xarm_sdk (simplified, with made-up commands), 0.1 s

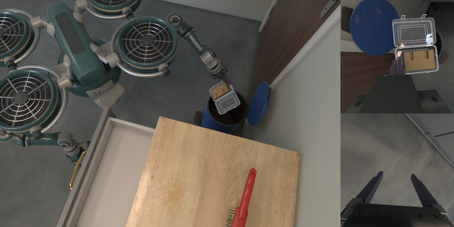R 318 -254 442, 34 -6 -94, 88 -32 34, 80. L 325 607 533, 47 45 -76, -15 -81 -57, 1. Camera 683 42 1643, -31 17 -94, 49 87 0
right.set_servo_cartesian([317.8, -253.6, 442.0, 160.1, -3.1, 71.0])
right.set_gripper_position(850)
left.set_servo_cartesian([325.0, 606.8, 533.2, -143.2, -18.1, -23.7])
left.set_gripper_position(13)

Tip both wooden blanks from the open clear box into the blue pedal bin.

right.set_servo_cartesian([318.0, -253.5, 441.5, 160.1, -3.1, 71.0])
left.set_servo_cartesian([335.7, 611.5, 535.9, -137.6, -16.8, -26.6])
left.set_gripper_position(0)
